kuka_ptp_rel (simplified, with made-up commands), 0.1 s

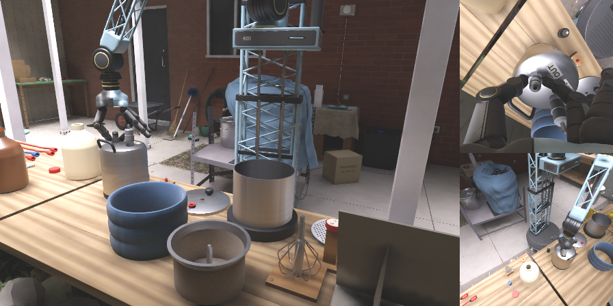R joints 26 68 -24 95 51 29 153, 543 -462 225, 0 0 -100, -56 83 1, 24, tips 0 -27 175, 30 121 160, 0 20 177, -30 117 163. Torso joints 822. Camera 1492 297 507, -91 -29 -29, -31 95 1

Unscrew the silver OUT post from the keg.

PTP_REL {A1 1.25, A2 -0.57, A3 1.77, A4 0.14, A5 -3.09, A6 -1.15, A7 -7.92}
GRIP(8.1)
SET_thumb({thumb_x 0.0, thumb_y 1.4, thumb_z -0.3})
SET_index({index_x 0.0, index_y -1.7, index_z 1.6})
SET_middle({middle_x 0.0, middle_y -1.2, middle_z -0.2})
SET_ring({ring_x 0.0, ring_y -1.8, ring_z 1.9})
